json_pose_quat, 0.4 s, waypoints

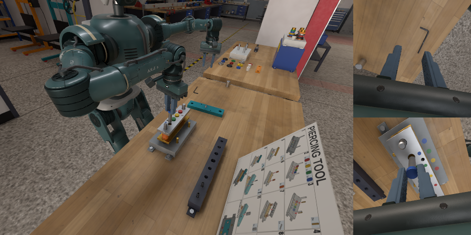R 369 -140 176, -1 0 -100, -97 25 1, 18. L 338 347 200, 0 0 -100, -96 -26 0, 35. Base. Camera 626 -613 549, -35 72 -61, 88 47 6
{"right": {"position": [0.369, -0.140, 0.176], "rotation": [0.003, 0.611, -0.791, -0.004], "gripper": 0.018}, "left": {"position": [0.338, 0.347, 0.200], "rotation": [0.000, 0.795, -0.607, -0.002], "gripper": 0.035}, "base": [0.000, 0.000, 0.000]}

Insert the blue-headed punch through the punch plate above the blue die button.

{"right": {"position": [0.369, -0.141, 0.165], "gripper": 0.009}, "left": {"position": [0.337, 0.347, 0.200], "rotation": [-0.004, 0.795, -0.607, -0.001]}}
